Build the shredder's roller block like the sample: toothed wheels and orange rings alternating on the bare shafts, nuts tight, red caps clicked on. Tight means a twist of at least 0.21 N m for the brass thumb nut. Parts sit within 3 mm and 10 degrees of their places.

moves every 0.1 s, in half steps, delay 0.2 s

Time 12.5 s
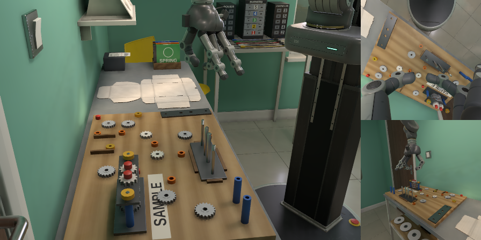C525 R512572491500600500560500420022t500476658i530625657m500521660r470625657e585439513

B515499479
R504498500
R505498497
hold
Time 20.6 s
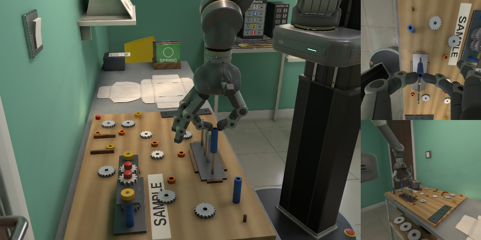C525 R522600443499600500401499487010t500481658i530595676m500514660r470595676e587459468

R500550500
R501546502
R501536502
R500522500
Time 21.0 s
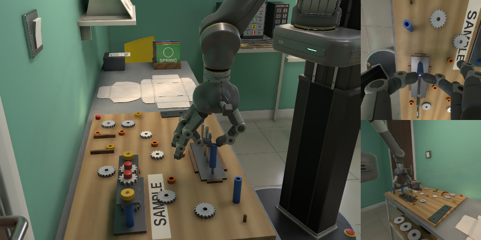C525 R522611443499600500401499487010t500481658i530595676m500514661r470595676e582465463

R500510500
R500502500
hold
hold
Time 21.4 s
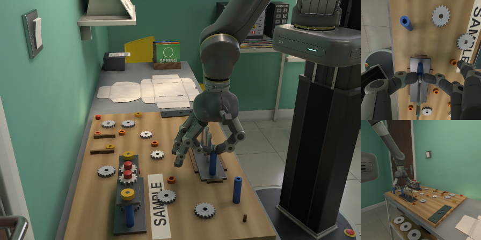C525 R522616443499600500401499487010t500481658i530595676m500514661r470595676e580468462

Rt500505497m500492496
R500498500t500502499m500497499
Rt500499500m500501500
R500496500t500498500m500502500
R500486500t500496500m500504500
R501474497t500495500i500510495m500507500r500510495
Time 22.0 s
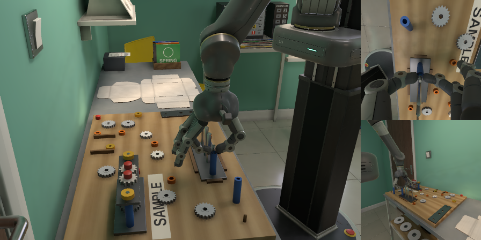C525 R522615443499600500401499487010t500481658i530595676m500515661r470595676e580468462

R507470484i500517491r500517491
R517474465i500517491r500517491
R528486439i500516489r500516489
R537500422502500499500i500514490r500514490
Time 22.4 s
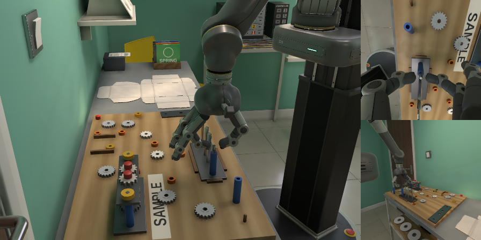C525 R523610440499600499401499487021t500476658i530607670m500521661r470607670e583465463

R539508417i500511492r500511492e538532465
R535512423e533534468
R528510439499500498500i500502498r500502498e521526477
R519508460t500501500i500501499r500501499
